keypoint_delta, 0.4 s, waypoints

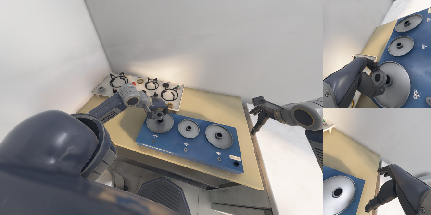R 401 403 254, 0 100 0, 47 0 88, 96, tips 15 -12 123, 21 106 124, 4 106 125, -13 107 122, -28 104 102. L -13 484 350, 2 100 2, -83 2 -56, 47, tips 15 -15 124, 24 -77 125, 6 -78 125, -10 -43 56, -22 -42 51. Base. Head 28 50. Camera 611, 0 77 64, 100 0 0

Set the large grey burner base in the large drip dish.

R499500500501499501501499501 L504504494511500508489500492t501480497i499510499m500509498r500501500l501502502 B500500500 E499500
